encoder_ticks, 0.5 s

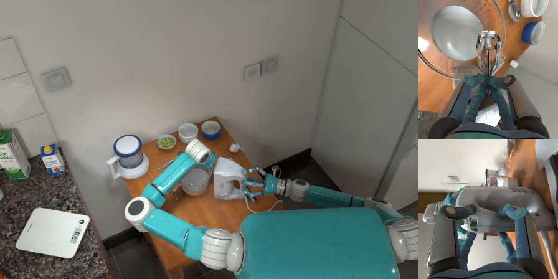R joints 46 15 -63 79 -15 10 -76, 467 152 113, 28 96 2, -66 21 -72, 55, tips 0 -35 122, 27 0 122, 0 33 122, -41 0 123. L joints 46 62 -34 110 -115 79 77, 524 295 159, 43 -17 -88, 81 51 30, 0, tips 0 6 121, 7 0 121, 0 -6 122, -7 0 122. Torso joints 393. Base. Camera -574 288 1561, 66 0 -75, -4 -100 -3
2573,2216,1335,2952,1881,2158,1180,55,0,-35,122,27,0,122,0,33,122,-41,0,123,2572,2757,1665,3305,742,2951,2923,0,0,6,121,7,0,121,0,-6,122,-7,0,122,393,0,0,2048

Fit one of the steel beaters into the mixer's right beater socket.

2580,2218,1328,2953,1884,2153,1187,40,0,-4,108,-14,0,95,2,-10,96,5,0,100,2568,2762,1670,3299,755,2944,2905,0,0,-2,117,-6,0,113,0,9,113,7,0,113,393,0,0,2048
